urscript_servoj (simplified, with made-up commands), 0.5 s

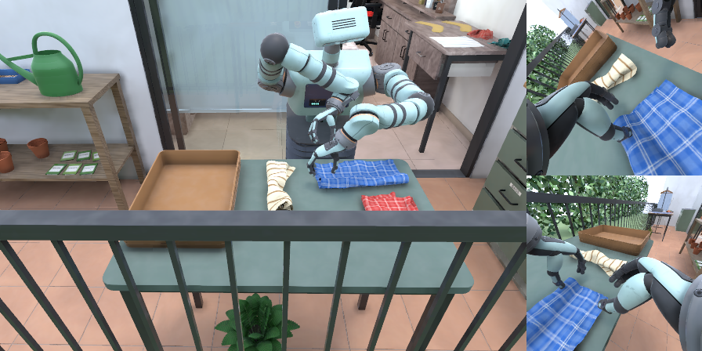R joints 148 34 -103 122 -142 131 -22, 500 -50 906, 69 8 -72, 15 -99 3, 35, tips 12 15 105, 18 63 106, 3 63 105. L joints 110 32 -64 65 131 -82 -10, 623 -64 868, -1 2 -100, -5 100 2, 47, tips 12 -10 104, 18 -69 106, 3 -69 105. Torso joints 82. Base. Camera 1467 -206 1468, -81 -4 -59, -4 100 -2
right: servoj([2.5759, 0.5953, -1.7930, 2.1307, -2.4731, 2.2932, -0.3781])
right: rq_move(143)
right: set_thumb([0.012, 0.015, 0.105])
right: set_index([0.018, 0.063, 0.106])
right: set_middle([0.003, 0.063, 0.105])
left: servoj([1.9282, 0.5630, -1.1235, 1.1288, 2.2778, -1.4259, -0.1691])
left: rq_move(106)
left: set_thumb([0.012, -0.010, 0.104])
left: set_index([0.018, -0.069, 0.106])
left: set_middle([0.003, -0.069, 0.105])
set_torso([0.082])
set_base([0.000, 0.000, 0.0000])

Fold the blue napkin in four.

right: servoj([2.5710, 0.5531, -1.7823, 2.0823, -2.4458, 2.3272, -0.3279])
right: rq_move(144)
right: set_index([0.018, 0.064, 0.106])
right: set_middle([0.003, 0.064, 0.105])
left: servoj([1.9101, 0.5591, -1.1277, 1.1347, 2.2575, -1.4051, -0.1765])
left: rq_move(105)
set_base([0.000, 0.000, -0.0003])
